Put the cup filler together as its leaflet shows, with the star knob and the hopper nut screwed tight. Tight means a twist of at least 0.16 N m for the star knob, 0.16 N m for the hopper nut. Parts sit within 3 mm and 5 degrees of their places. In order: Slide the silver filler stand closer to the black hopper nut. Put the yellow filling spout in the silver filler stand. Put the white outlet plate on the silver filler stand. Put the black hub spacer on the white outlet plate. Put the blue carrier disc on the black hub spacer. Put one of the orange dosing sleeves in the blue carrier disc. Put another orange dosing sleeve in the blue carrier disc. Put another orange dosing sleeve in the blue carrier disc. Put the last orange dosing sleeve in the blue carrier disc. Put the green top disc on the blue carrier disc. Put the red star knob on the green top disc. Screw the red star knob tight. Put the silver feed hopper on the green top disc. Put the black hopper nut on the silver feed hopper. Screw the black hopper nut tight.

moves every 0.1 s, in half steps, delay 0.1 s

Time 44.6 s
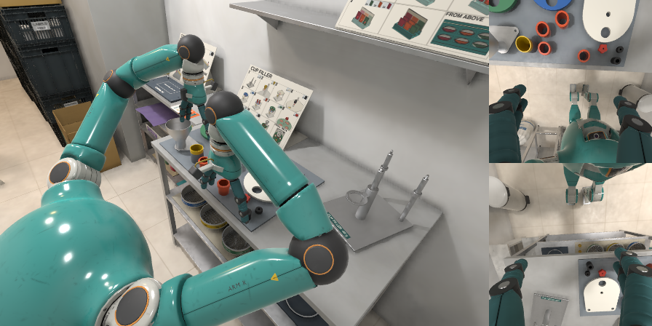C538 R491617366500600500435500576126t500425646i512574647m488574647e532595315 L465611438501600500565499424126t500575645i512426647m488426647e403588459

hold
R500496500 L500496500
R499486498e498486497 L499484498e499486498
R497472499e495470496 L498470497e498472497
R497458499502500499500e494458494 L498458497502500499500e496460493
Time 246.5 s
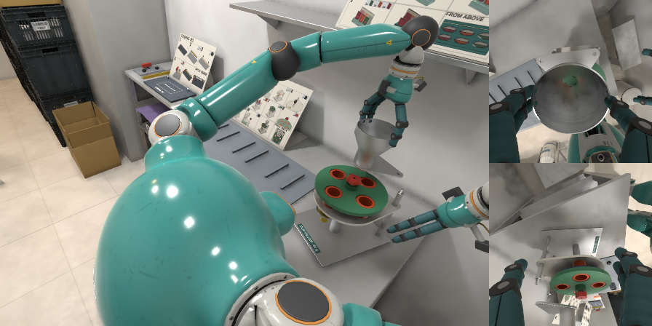C538 R608623355483590540407500462126t500425646i512574647m488574647e596580260 L595590407499600499522500403103t500561646i512442647m488441647e526554423

L508532496
hold
L498500499
hold
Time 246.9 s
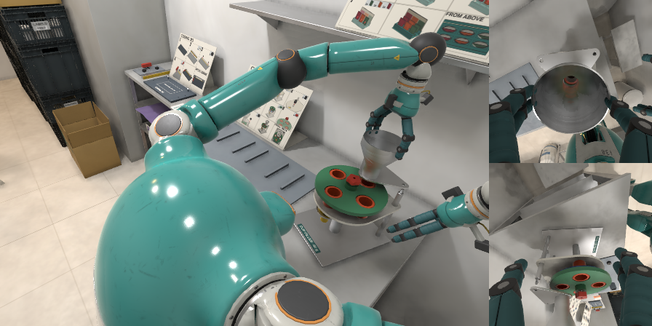C538 R607622355483590540407500462126t500425646i512574647m488574647e596580260 L598596405500600500522500402103t500561646i512442647m488441647e528557421

hold
hold
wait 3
R500498500 L500496500
hold
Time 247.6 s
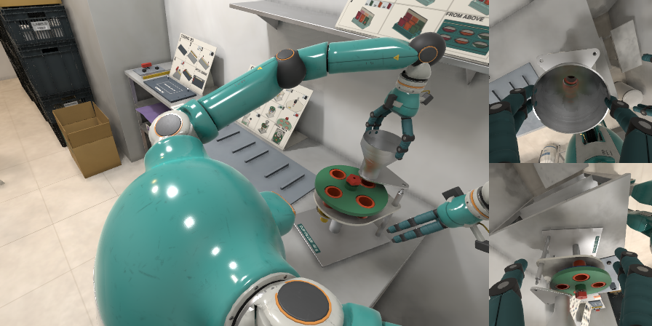C538 R607623355483590540407500462126t500425646i512574647m488574647e596580260 L598596404500600500522500402103t500561646i512442647m488441647e528557421

hold
L498498499
hold
hold
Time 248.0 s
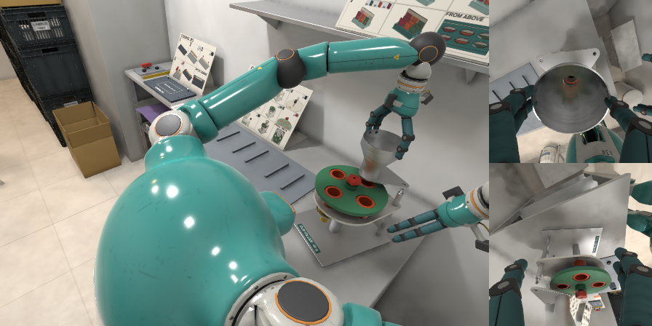C538 R608622355483590540407500462126t500425646i512574647m488574647e596580260 L598595404500600500522500402103t500561646i512442647m488441647e528557421

L501504498
L502512497501502498500
L501512496
hold
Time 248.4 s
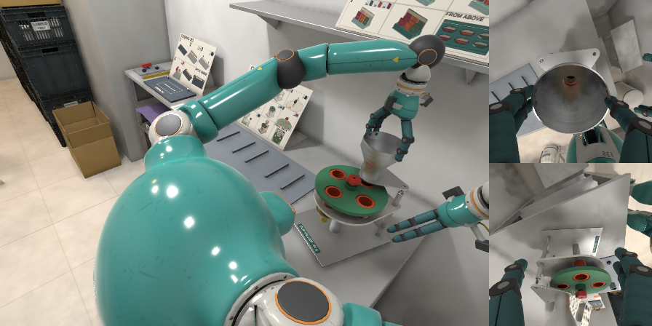C538 R608622355483590540407500462126t500425646i512574647m488574647e596580260 L598598404501600500521500402103t500561646i512442647m488441647e528558422

L500498500498500499500
hold
hold
hold
hold
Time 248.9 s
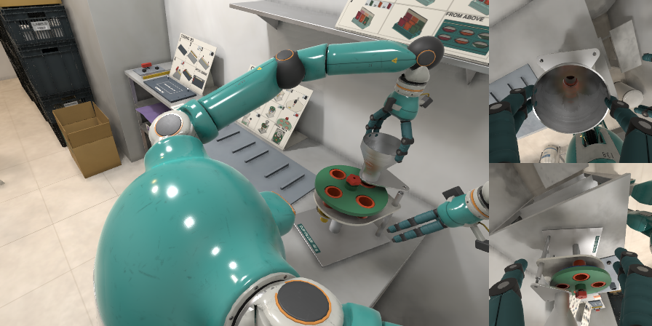C538 R608622355483590540407500462126t500425646i512574647m488574647e596580260 L598598404501600500521499402103t500561646i512442647m488441647e528558422

hold
L502500501
L502504501
L500506500
L500506500
L500506500
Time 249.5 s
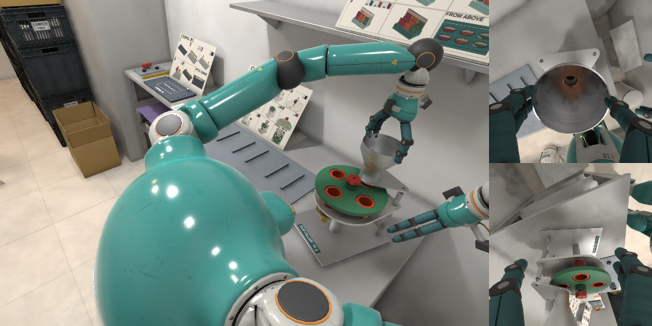C538 R608622355483590540407500462126t500425646i512574647m488574647e596580260 L599599404501600500521499402103t500561646i512442647m488441647e528559423

hold
hold
L500498500
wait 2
L500502500
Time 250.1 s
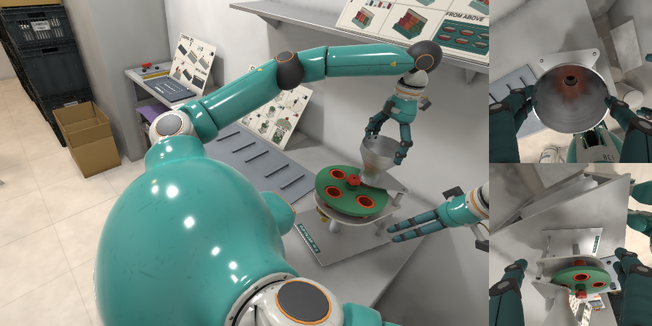C538 R608622355483590540407500462126t500425646i512574647m488574647e596580260 L599600404501600500521499402103t500561646i512442647m488441647e528559423

L500508500
L500510500
L498508499
L498504499
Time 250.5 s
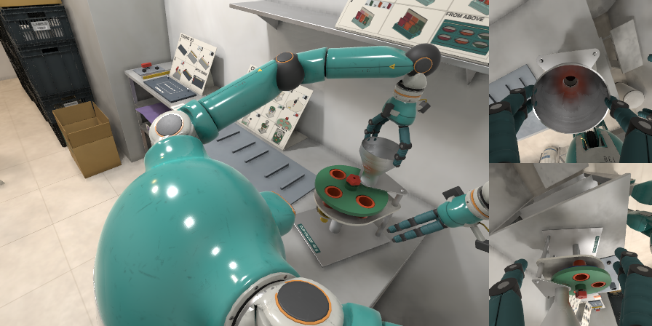C538 R608622355483590540407500462126t500425646i512574647m488574647e596580260 L599601404501600500521499402103t500561646i512442647m488441647e528560424

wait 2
L500500500t500480501i500515501m500518501
Lt500499500i500500501m500500501
Lt500501500i500498500m500498500
L500500500t500502500i500497500m500497500
Lt500503500i500497500m500497500
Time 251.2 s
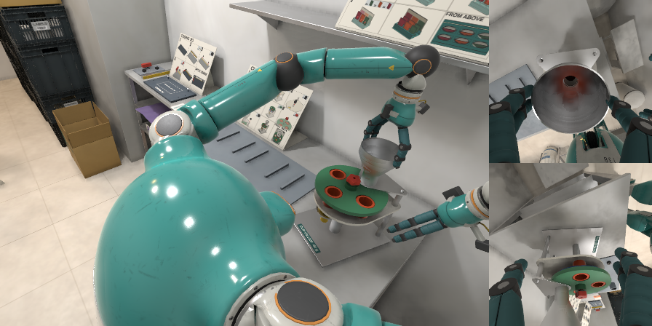C538 R607622355483590540407500462126t500425646i512574647m488574647e596580260 L598602404501600500521500402108t500564645i512439647m488438647e528560424

Lt500508500i500492500m500492500
Lm500494500
Lt500504500
hold
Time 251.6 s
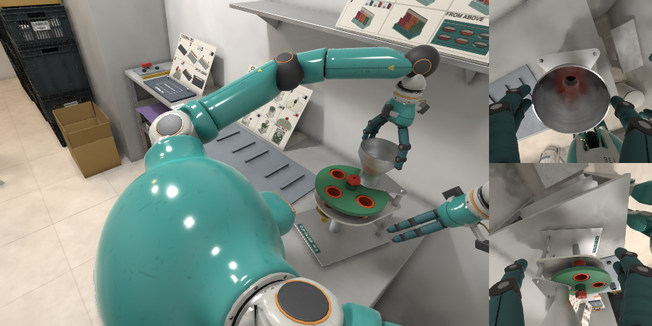C538 R607622355483590540407500462126t500425646i512574647m488574647e596580260 L599602404501600500521499402122t500571645i512431647m488431647e528560424

hold
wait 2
R490480503497498498500t500504500i500496500m500496500 L499476502500498500500t500504501i500496500m500496500
R477464508495496497500t500512500i500488500m500488500 L495452504502492501500i500495500m500495500
R447470519495494497500t500512500i500488500 L482436514502482501500t500504500
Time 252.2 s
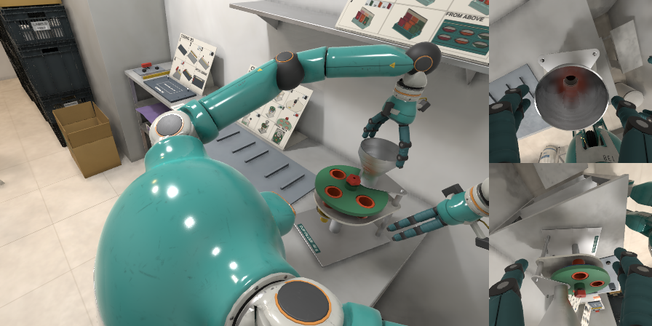C538 R605618356484591538408500461123t500430646i512569647m488569647e596578262 L598597404501600500523500403126t500574646i512428647m488428647e528558423

R419490528493490495500t500510500i500489500m500489500 L467442528500472500500
R406498536493488493500t500507500i500489500m500489500 L457462540498466499500
R403500539493488493500t500506500i500489500m500489500 L449488547500464500500
R404500542493488495500t500506500i500489500m500489500 L446506548500462500500
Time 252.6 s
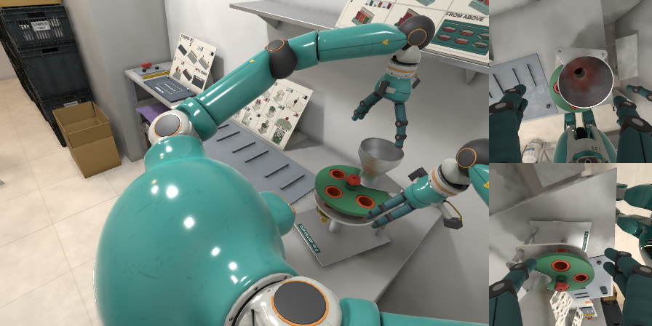C538 R586617363486593533411502454097t500441646i512555647m488555647e597575270 L589589412501600500545500411126t500575645i512426647m488426647e520553430

R409500545493488495500t500506500i500489500m500489500 L446510548500462500500
R411504552492488494500t500507500i500489500m500489500 L446512548499464502500
R415512557492486494500t500508500i500489500m500489500 L446512548499464502500e444496548
R419518562493486495500t500508500i500488500m500489500e492486600 L445514549500462500500
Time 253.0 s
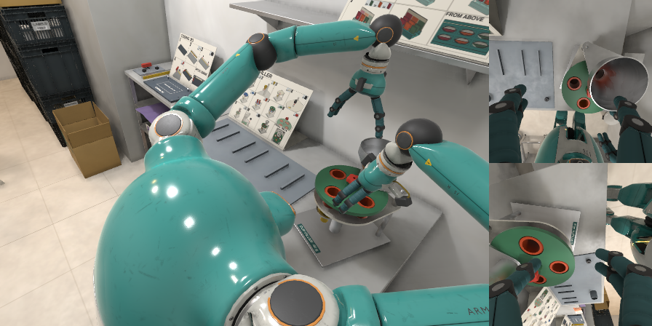C538 R567619374487596526416503446076t500449646i512542647m488542647e598572288 L578592422501600500568499427126t500575645i512426647m488426647e508553443

R422520565493488495500t500509500i500488500m500488500 L444512548500462500500
R424520566493488495500t500509500i500495500m500495500 L445512547499464502500
R424522566493486495500t500509500i500495500m500494500 L445512549500464503500
R424526566492486497500t500511500i500497500 L445514549500464503500
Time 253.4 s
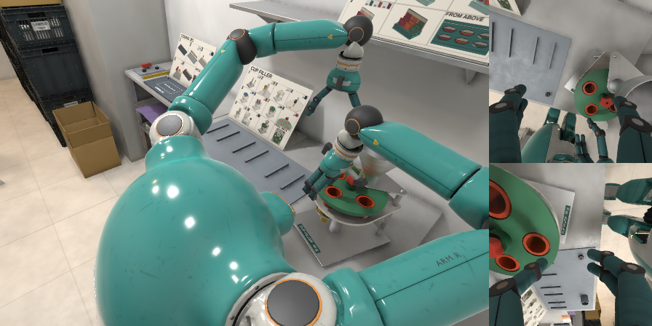C538 R552623386488597520421503439058t500458646i512533647m488533647e595571305 L567594431501600500584499446126t500575645i512426647m488426647e499553450

R424526566492488497500t500502499i500496499m500496499 L446512548500462500500
R428528564495488497500t500514497i500487497m500487497 L445512547500462500500
R435528557495488497500t500503499i500498499m500498499 L444512548500464500500
R456534538495492497500t500515497i500491498m500491498 L446512548500464500500e441502517
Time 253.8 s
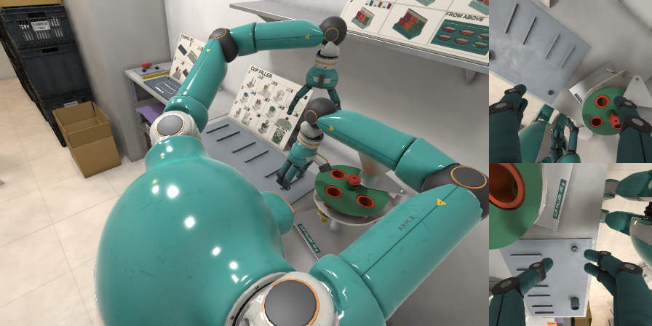C538 R536629400489598513427501431041t500468645i512525646m488525646e585572327 L555597442501600500596499471126t500575645i512426647m488426647e486555457

R479538519497496498500t500499501i500506501m500506501 L446512548500464500500e441502514
R494524505i500505501m500505501 L448512546499464502500e442506513
R499510502 L446516548500462503500
L446512548502462501500
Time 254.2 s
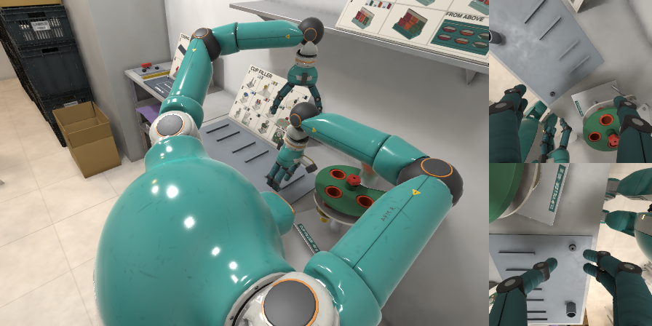C538 R532635404490599511429500429042t500470645i512529646m488529646e580574336 L543600454500600500600500502126t500575645i512426647m488426647e469556461

R500500500 L444512548500464500500
L445512549500464500500
L446514548502464501500
L446516548500464503500
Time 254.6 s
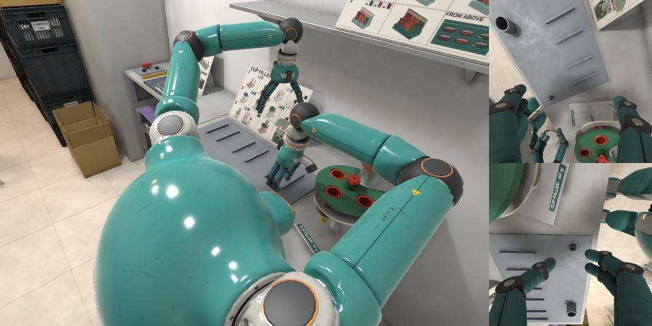C538 R532635404490599511429500429043t500469645i512529646m488529646e580575335 L531603464500600500595500530126t500575645i512426647m488426647e457559462

L449518544500464500500
L461528534500474500500
L477536518500486500500
L493526507
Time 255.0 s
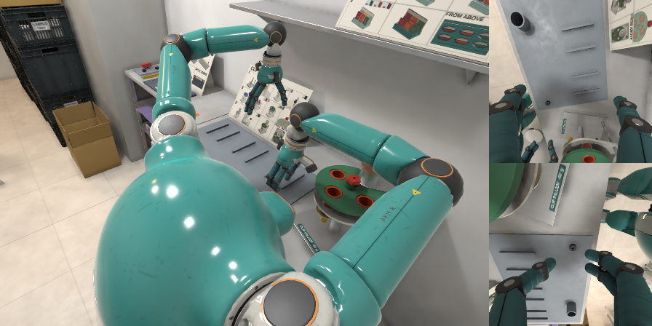C538 R532635404490599511429500429043t500469645i512529646m488529646e580575335 L522609472500600500588500548126t500575645i512426647m488426647e449562462

L499508502
hold
hold
B501500505
B503501519
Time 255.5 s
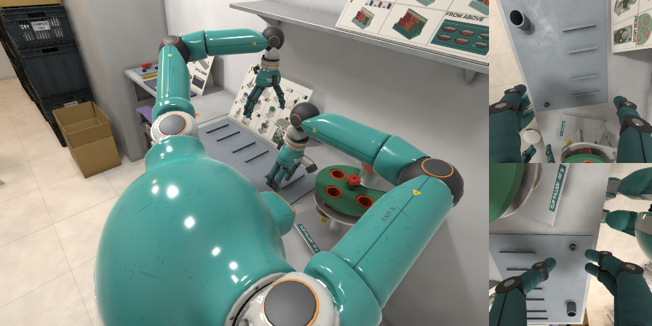C538 R532635404490599511429500429043t500469645i512529646m488529646e580575336 L522610472500600500588500548126t500575645i512426647m488426647e448562462

B506502537
B508503550
R499500502 B509504555
B508503549
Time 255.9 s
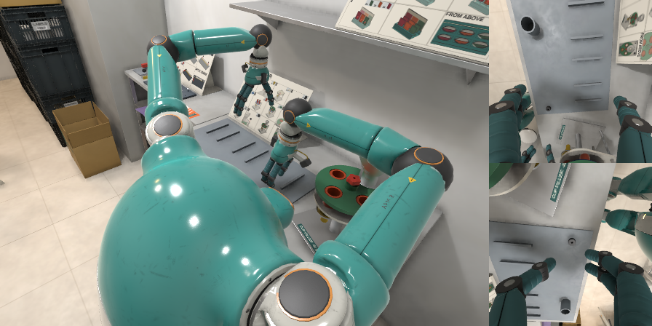C538 R527635409489599510436500423043t500469645i512529646m488529646e581574346 L510610477500600500583500556126t500575645i512426647m488426647e438562460

B506502534
B502501515
hold
hold
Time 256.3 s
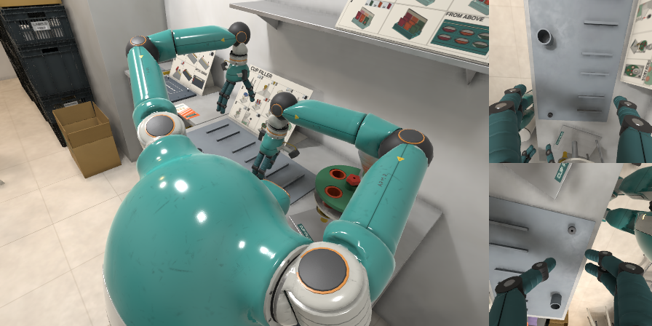C538 R520635416488599508445500416043t500469645i512529646m488529646e581574359 L496610481501600500576500565126t500575645i512426647m488426647e426562457

hold
hold
hold
hold
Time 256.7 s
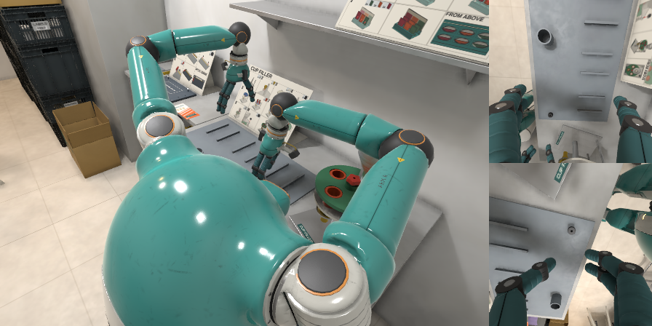C538 R520635416488599508445500417043t500469645i512529646m488529646e581574358 L497610480500600500576500565126t500575645i512426647m488426647e427562457

hold
R499524499
R500550497
R500574497
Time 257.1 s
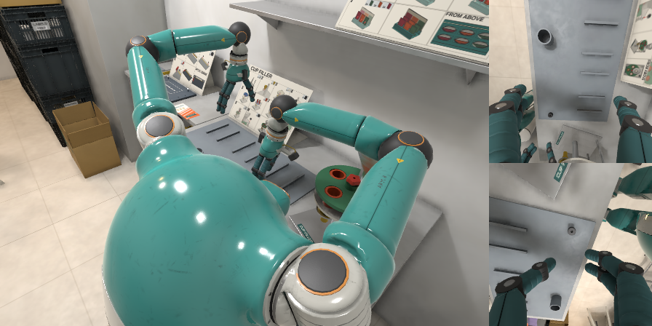C538 R520640415488599508445500417043t500469645i512529646m488529646e581577359 L497610480500600500576500565126t500575645i512426647m488426647e427562457

R500588497
R499594496
R499590496
R500574497
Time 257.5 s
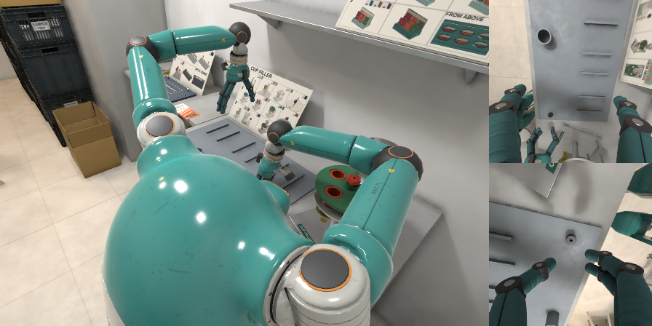C538 R520659415488599508445500417043t500469645i512529646m488529646e581588360 L497610480500600500576500565126t500575645i512426647m488426647e427562457

R500556497
R501530499
hold
R500500500
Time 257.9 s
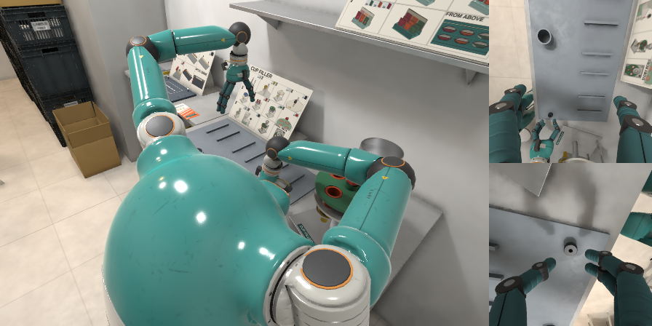C538 R520667414488599509445500417043t500469645i512529646m488529646e581592360 L497610480500600500576500565126t500575645i512426647m488426647e426562457

hold
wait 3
R497514503
R496530504
R496538501
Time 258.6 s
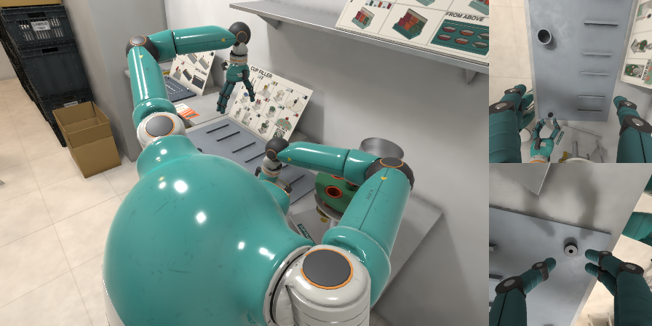C538 R519670415488599508445500417043t500469645i512529646m488529646e580594361 L497610480500600500576500565126t500575645i512426647m488426647e427562457

R499536501
R499532501
R500528500
R500516500
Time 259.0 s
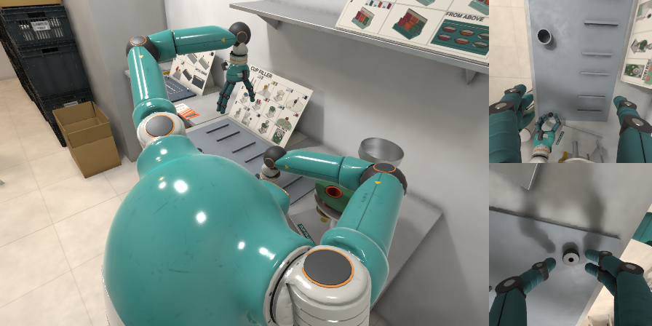C538 R519677415488599508445500417043t500469645i512529646m488529646e579599361 L497610480500600500576500565126t500575645i512426647m488426647e427562457

hold
R500500500
hold
Rt500504500i500496500m500496500
Rt500512500i500489500m500489500
Ri500489500m500489500
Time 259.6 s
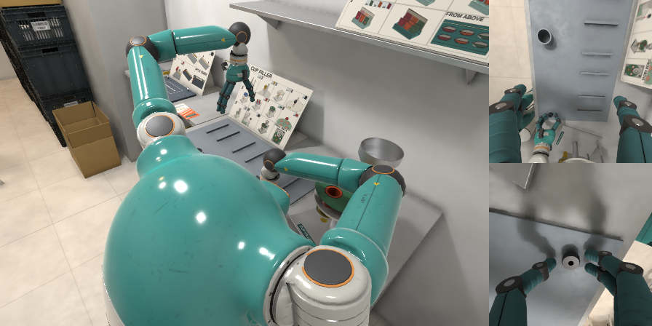C538 R519678415488599508445500417040t500471645i512528646m488528646e579599361 L497610480500600500576500565126t500575645i512426647m488426647e427562457

Rt500512500i500489500m500488500
Ri500492500
Rt500509497i500493498m500494498
Rt500521490i500484494m500486494
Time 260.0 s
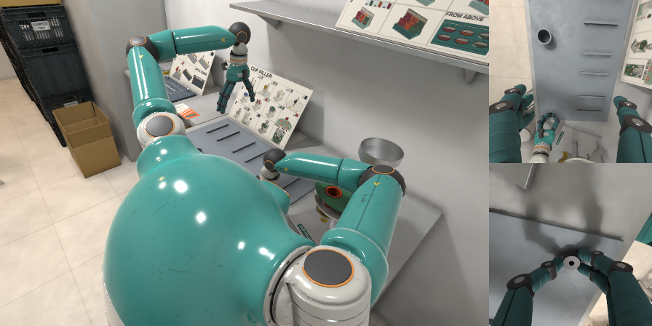C538 R519678415488599509445500417019t500482646i512518647m488517647e579599361 L497610480500600500576500565126t500575645i512426647m488426647e427562457

Rt500531481i500476488m500477489
Rt500526486i500480491m500481491
Rt500520490i500484493m500484493
Rt500519491
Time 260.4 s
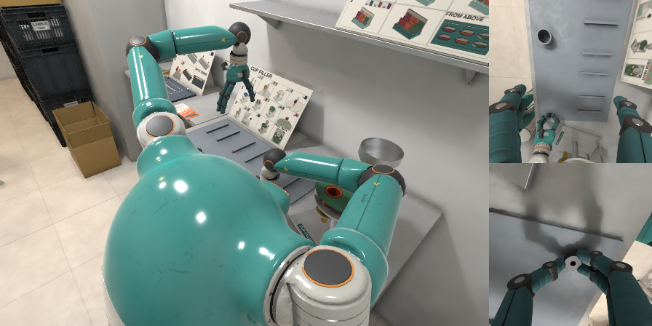C538 R519678415488599509445500417015t500485644i512517646m488517646e579599361 L497610480500600500576500565126t500575645i512426647m488426647e427562457

hold
hold
R501476499
R506450495
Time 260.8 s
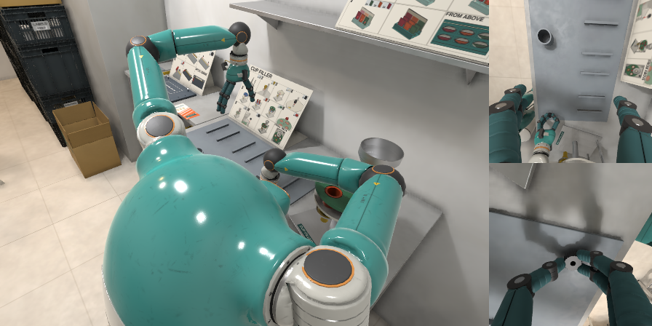C538 R519678415488599508445500417015t500485644i512517646m488517646e579599361 L497610480500600500576500565126t500575645i512426647m488426647e427562457

R519428485500496500500
R534420471497492500500
R542414463497490500500t500520490i500482493m500482492
R545412460500490500500t500523488i500480491m500479491
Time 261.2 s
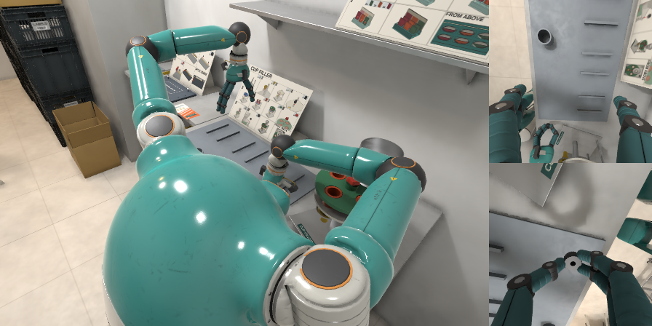C538 R525659409488599507449500414016t500485644i512517646m488517646e587588355 L497610480500600500576500565126t500575645i512426647m488426647e426562457

R545414460500490500500t500526486i500477490m500477490
R545414460497490500500t500527485i500476489m500476489
R547414459497490500500
R550416456500490500500
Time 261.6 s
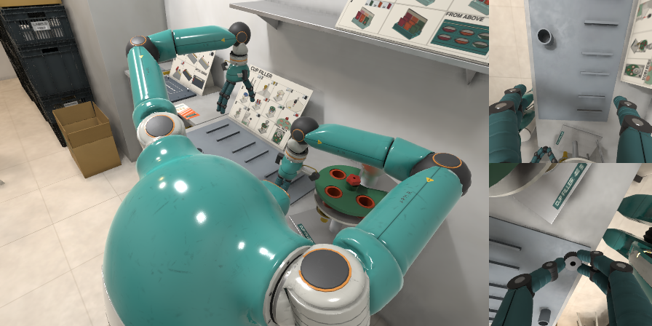C538 R535640400487599507455500410015t500485644i512517646m488517646e595577343 L497610481500600500576500565126t500575645i512426647m488426647e426562457

R554422452500490500500
R557428450497488500500
R561438445497488500500
R567448440500488500500
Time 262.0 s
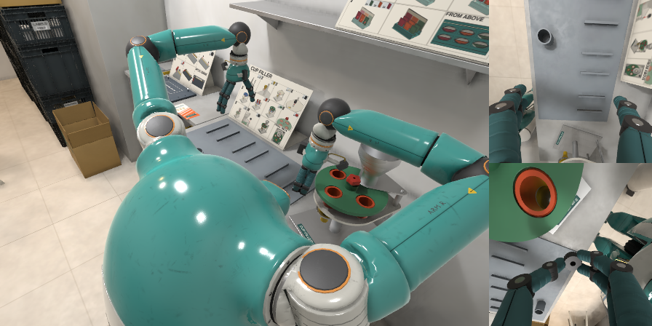C538 R547624389487599506463500407015t500485644i512517646m488517646e602570328 L497610480500600500576500565126t500575645i512426647m488426647e426562457

R574468436500490500500
R580486433497490500500e526498405
R583496436497488500500t500525487i500478490m500478490
R588498439500488500500t500519491i500482493m500482493
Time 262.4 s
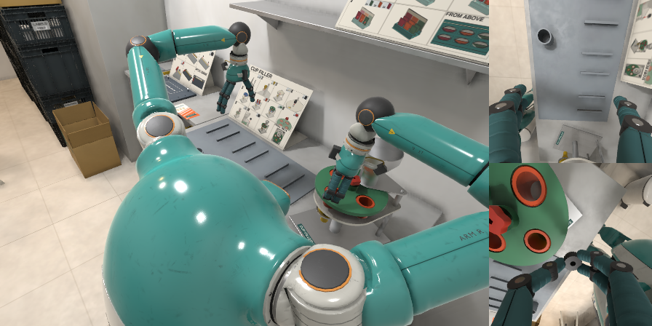C538 R565620375486599504471500404015t500485644i512517646m488517646e608569307 L497610480501600500576500565126t500575645i512426647m488426647e426562456

R591500445500490500500t500518492i500483493m500483493
R594500454499490499500
R599500465499490499500
R601502474500490500500
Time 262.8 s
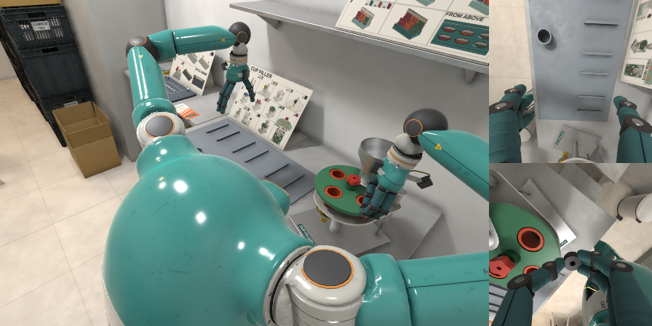C538 R585620365486599504479501402016t500484644i512517646m488517646e610572290 L497610480500600500576500565126t500575645i512426647m488426647e426562456

R604502485500490500500
R605500501499488499500t500519491
R601500520499488499500t500520490i500482492m500482492
R595502540499488499500t500523488i500480491m500480491e504504551
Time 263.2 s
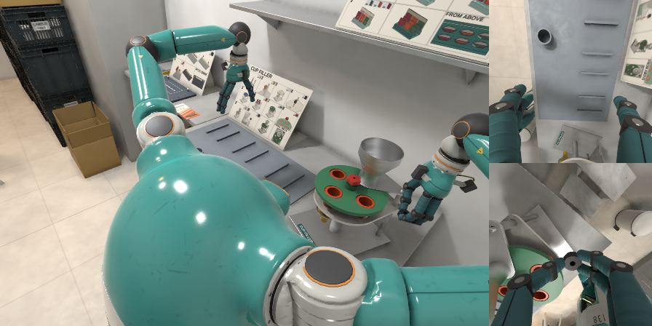C538 R608620364485599502487500401016t500484644i512517646m488517646e610575290 L497610480500600500576500565126t500575645i512426647m488426647e426562456

R573502566499488499500t500526486i500477490m500477490
R548498589501488499500t500528484i500476489m500477489
R522500603501488499500
R505500602500488497500
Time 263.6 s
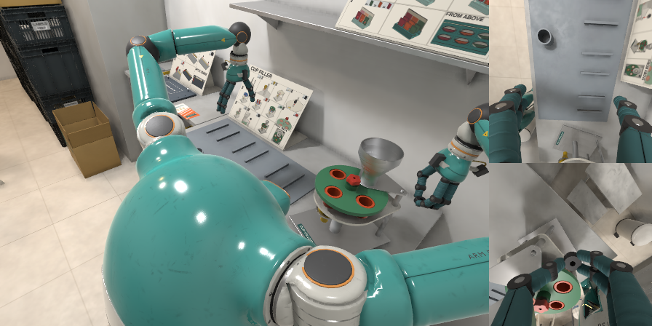C538 R619620381484599501496500400015t500485644i512517645m488516646e610576309 L497610480500600500576500565126t500575645i512426647m488426647e427562457

R494504582500492497500
R491506558
R495504530t500525487i500478490m500478490
Rt500519491i500482493m500482493
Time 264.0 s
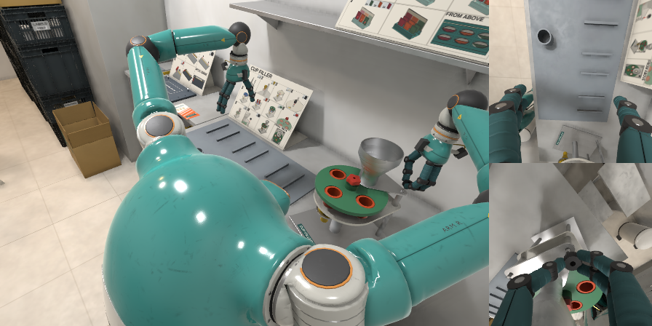C538 R618621393485599500499500400015t500485644i512517645m488516646e606577322 L497610481500600500576500565126t500575645i512426647m488426647e427562457

R499500501t500518492i500484493m500484493
hold
hold
hold
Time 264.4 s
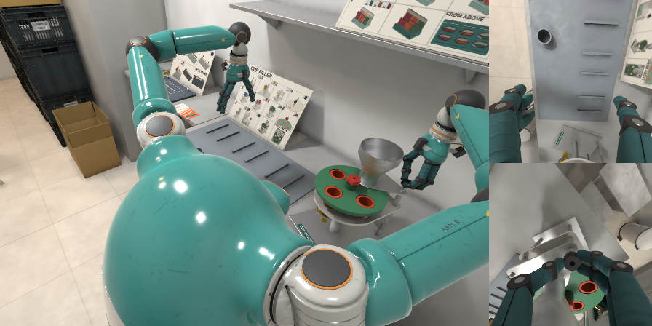C538 R618621394485599500499500400016t500484644i512517645m488516645e606577323 L497610480500600500576500565126t500575645i512426647m488426647e426562457

hold
R500510503499498496500
R501520504497498494500
R500516503499500496500
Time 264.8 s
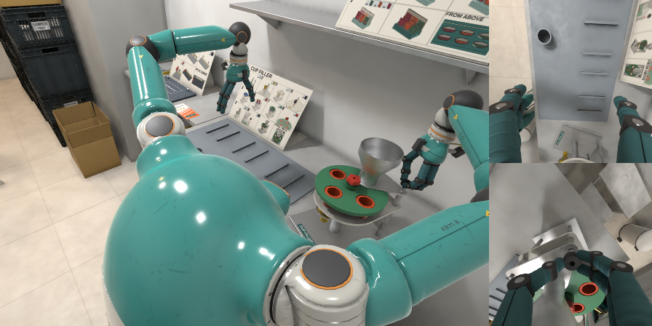C538 R619623394487599499500499400016t500484644i512517645m488516645e606577324 L497610480500600500576500565126t500575645i512426647m488426647e426562457

hold
hold
hold
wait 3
R500502500499500496500
